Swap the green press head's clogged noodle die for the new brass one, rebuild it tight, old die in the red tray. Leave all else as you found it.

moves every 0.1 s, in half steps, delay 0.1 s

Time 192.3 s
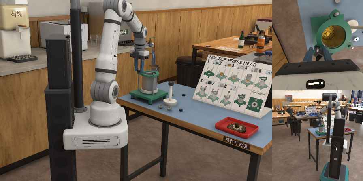C519 R504619705500600500575500434034e473520626

R584476517500472500500
R610496523499468502500
R612502522500466500500
R612504522501466498500
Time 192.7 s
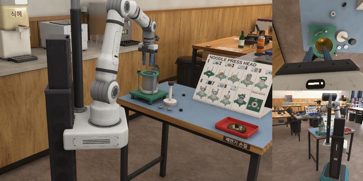C519 R519611708500600500585500447034e478522630

R612512522501464498500
R605532522500466500500
R596552520498470499500
R586572518500474497500
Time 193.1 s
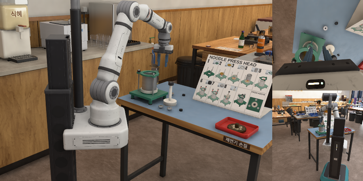C519 R542614712499600500595501469034e491528640

R578582515501476498500
R574588514501478498500
R573588516501478498500
R573588516501478498500
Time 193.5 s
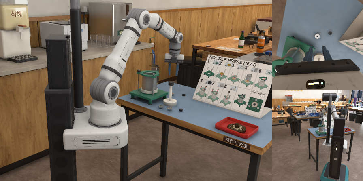C519 R559630716499600500599501487034e504539649

R571586514501478498500
R562574513501480498500
R547556510501484498500
R526530504
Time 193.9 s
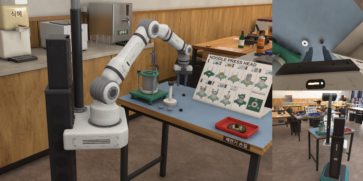C519 R575649719500600500600500504034e517554658

hold
R499500502500500500500
hold
hold
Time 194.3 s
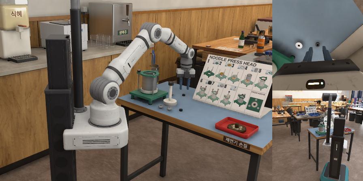C519 R577651720500600500600500506034e518555658

hold
hold
R500510500
R501524498
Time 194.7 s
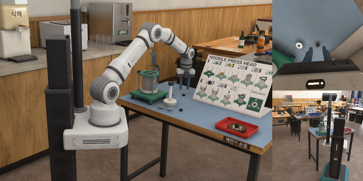C519 R577652720500600500600500506034e518555658

R501536498
R500540500
R498536499
R500528500500500500466
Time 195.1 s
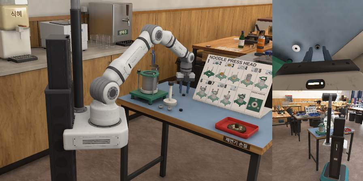C519 R577659720500600500600500506034e520558659

R500514500
R500506500
hold
hold
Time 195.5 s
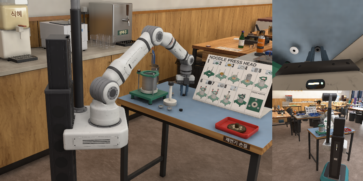C519 R577662720500600500600500506019e521559660

hold
R488472499
R475444497
R456420495
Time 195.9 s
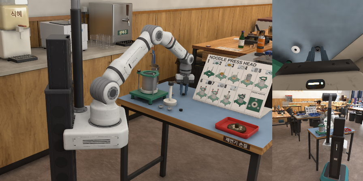C519 R576659720500600500600500506019e520558660

R441414492
R434412492
R433410491
R433412491
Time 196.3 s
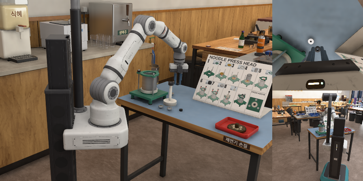C519 R563641718500600500600500506019e510545654

R431412492
R431412492
R431414492
R425420490
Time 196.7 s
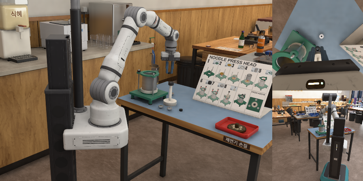C519 R549623716500600500600500506019e498534647

R421428490
R425446490
R440466494
R465484497
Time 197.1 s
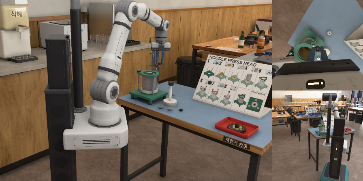C519 R534609714500600500600500506019e487527639

hold
hold
hold
hold
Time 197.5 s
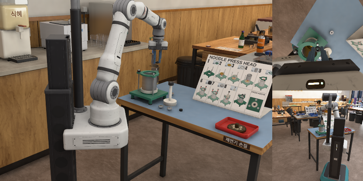C519 R531608714500600500600500506019e485526637

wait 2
R498514499
R498528499
R500536500
R500536500
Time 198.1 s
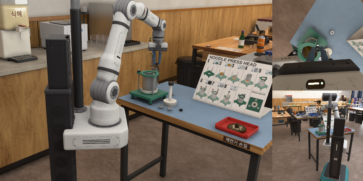C519 R531611714500600500600500506019e485526637

R500530500
R500524500
R500522500
R500520500
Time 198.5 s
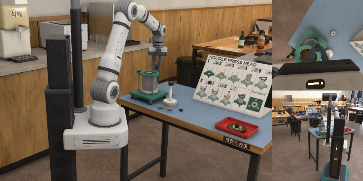C519 R531617714500600500600500506019e486527639

R500512500
hold
hold
hold
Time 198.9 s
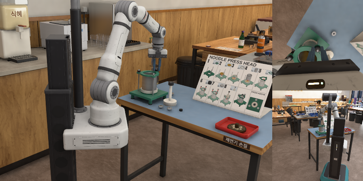C519 R531620714500600500600500506019e487527640

R500500500500500500515
hold
hold
hold
hold
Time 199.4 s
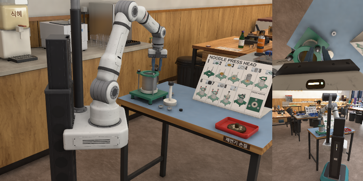C519 R531620714500600500600500506034e487527640

hold
R502472497
R507448487500504500500
R522458459500516500500
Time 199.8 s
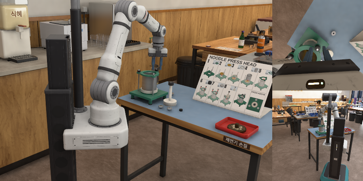C519 R532617713500600500600500506034e486527639

R539488429500528500500
R549512412500534500500
R550518408500534500500
R549524409498534499500
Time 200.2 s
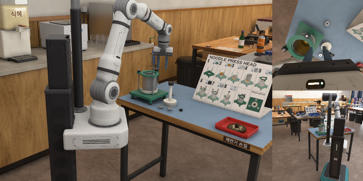C519 R539615699500600501599501486034e486524631

R550526410498536499500
R550526410498536499500
R550526410500534500500
R549534412500532500500
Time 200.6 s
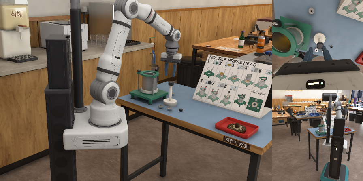C519 R552621678500600501591500459034e488522623

R545544417498532499500
R538562431498526499500
R530580445498522499500
R526592454498518499500
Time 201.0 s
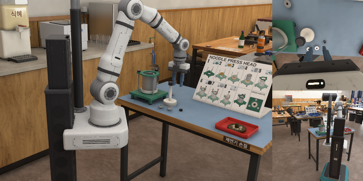C519 R559631664500600501582500443034e492523621

R522592459498516499500
R517578466500512500500
R513560475500510500500
R508532486
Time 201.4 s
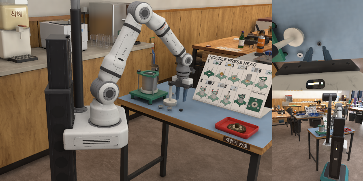C519 R564650656500600500575500434034e504528623

hold
hold
hold
hold
hold
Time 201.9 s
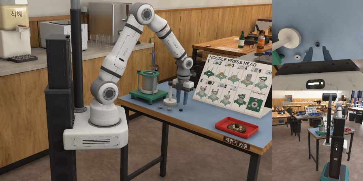C519 R564651655500600500575500434034e505529624

hold
R500512500
R500524500
R500536500
R498540499
R498538499
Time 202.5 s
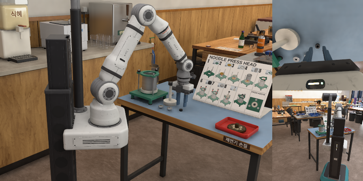C519 R564657655500600500575500434034e509531626

R500528500500500500466
R500514500
R500504500
R500500500
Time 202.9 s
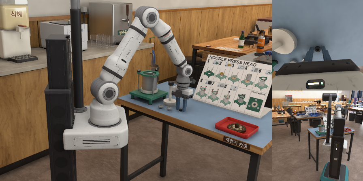C519 R564662655500600500575500434026e511533627

hold
hold
R495468504
R489436509
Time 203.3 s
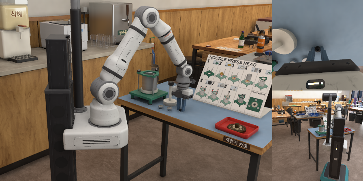C519 R564662655500600500575500434019e511533627

R476410520
R463404530
R452406539
R444410543
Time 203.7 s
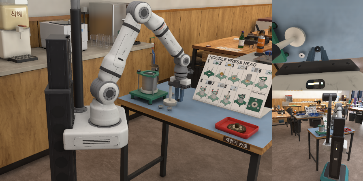C519 R560646659500600500575500434019e499526623

R440416548
R436418550
R432422552
R433424555
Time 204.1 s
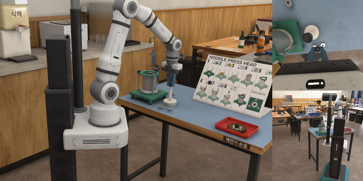C519 R547628669501600500575500434019e485521619

R431430558
R429436557
R435450552
R448466541
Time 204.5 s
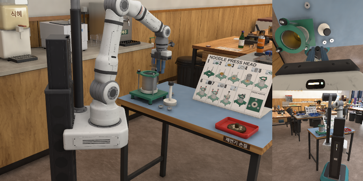C519 R533613680501600500575499434019e475519616

R470484525
hold
R499500502
hold
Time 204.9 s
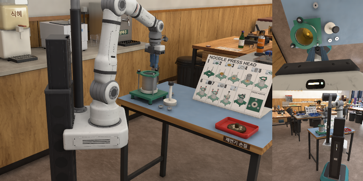C519 R525608686500600500575500434019e473518615

hold
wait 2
R500512500
R500526500
R500536500
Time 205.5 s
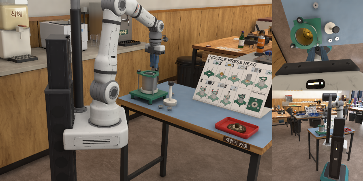C519 R525610686500600500575500434019e474518616

R500538500
R501532498
R501524498
R500520500
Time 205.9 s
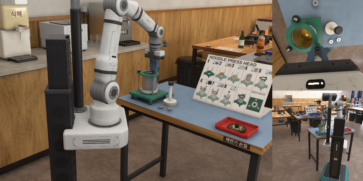C519 R525617686500600500575500434019e475519618

R500520500
R500514500
hold
hold
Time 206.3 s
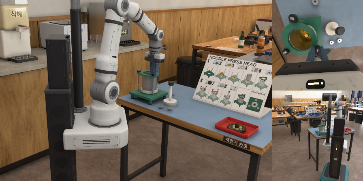C519 R526620686500600500575500434019e476519619

R500500500500500500515
hold
hold
hold
hold
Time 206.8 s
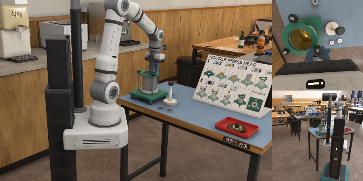C519 R526620686500600500575500434031e476519619

hold
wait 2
R501466498500496500510
R508440489500486500500
R529456460500452500500
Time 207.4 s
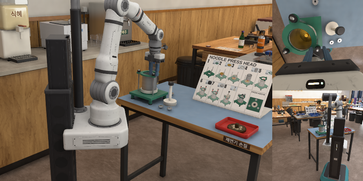C519 R526618686500600500576500434034e475519619

R549502432500418500500
R556550427500410500500
R547580435500420500500
R541596443500430500500
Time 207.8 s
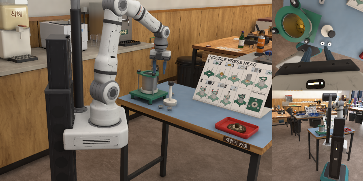C519 R534617674500600501597500476044e475518614

R540600445500432500500
R540600445500432497500
R539598447500434497500
R534584453500444500500
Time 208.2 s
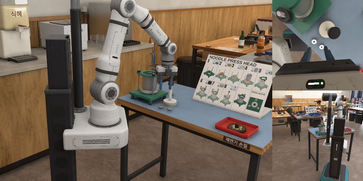C519 R543637663499600500597500526044e485521618

R527566463500456500500
R514536481500474497500
R503512492
R498500499
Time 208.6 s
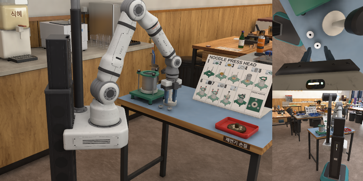C519 R548651655500600500583500556044e495524621

hold
hold
hold
hold
R500510500
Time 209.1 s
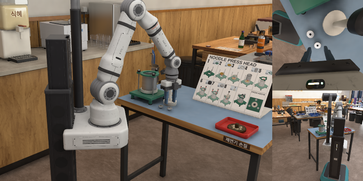C519 R548651655500600500583500555044e495524621

R501522498
R501536498
R500542500
R500538500
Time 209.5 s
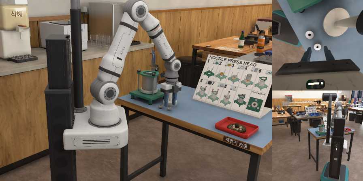C519 R548656655500600500583500555044e497525623

R500528500500500500460
R498514499500500500460
R500506500500500500460
R500500500500500500466
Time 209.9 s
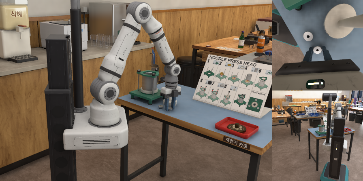C519 R548661655500600500583500555030e502528626

R500500500
hold
hold
R495470504500494500500
R490440510500488500500
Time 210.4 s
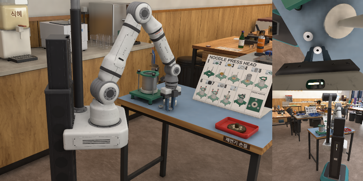C519 R548660655500600500583500556029e500527625

R481414523500476500500
R472406532500464500500
R466404540502456501500
R461406543502450501500
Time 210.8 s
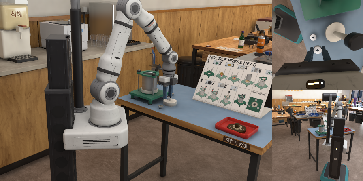C519 R544643660501600500570500571029e490522621

R460408548499448502500
R460408548499446502500
R459410547502446501500
R456414550502442501500
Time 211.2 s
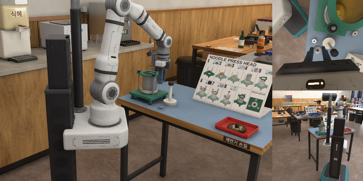C519 R535624670500600500539500592029e478519615

R448432561500432500500
R437454573499420502500
R431472578500412503500
R430478580502408501500
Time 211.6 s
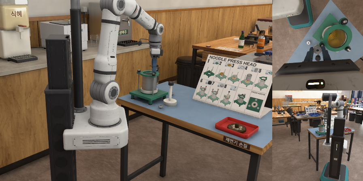C519 R523611683500600499488501599029e472518613

R430480583502406501500
R431480581502410501500
R439484570500422503500
R454488553502440501500
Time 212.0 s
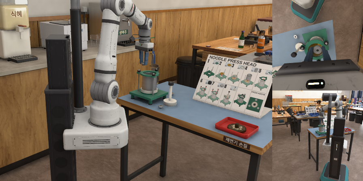C519 R509607699500600500430501572029e471519619

R475494531502466501500
R492498511
R500500500500498500500
R501500498500500500500
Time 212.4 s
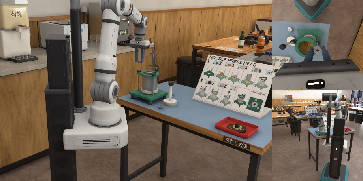C519 R504605705500600500417500555029e471519622

hold
hold
hold
R500512500
R500528500
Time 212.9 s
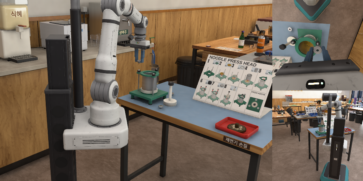C519 R504606705500600500417500555029e471519622

R500540500
R500542500
R500536500
R500526500
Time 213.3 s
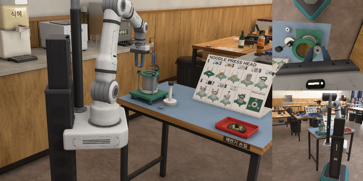C519 R504614705500600500417500555029e472520624

R500514500
hold
hold
R500500500500550500500
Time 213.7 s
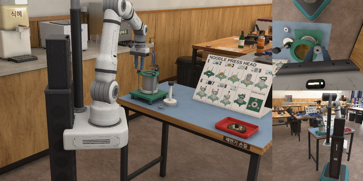C519 R504616705500600500417500555029e473520626

R500500500500600500500
R500500500500622500500
R500500500500624500500
R500500500500626500500
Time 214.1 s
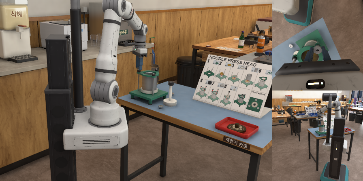C519 R504616705500600500469500595029e473520626

R500500500498626499500
R500500500498624499500
R500500500500624500500
R500500500500624500500
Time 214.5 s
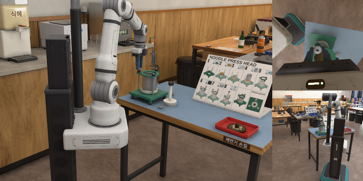C519 R504616705500600500555500584029e473520625

R500502500500626500500
R500502500500626500500
R500502500500624500500
R502502501500624500500
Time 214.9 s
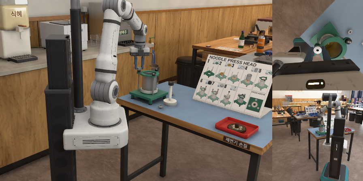C519 R504616705500600500600500509029e472520625

R502502501500626500500
R502502501500626500500
R502502501500624500500
R502502501500624500500
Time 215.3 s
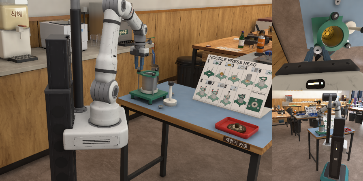C519 R504616705500600500569500428029e473520625

R502502501500626500500
R502502501500626500500
R502502501500624500500
R502502501500624500500
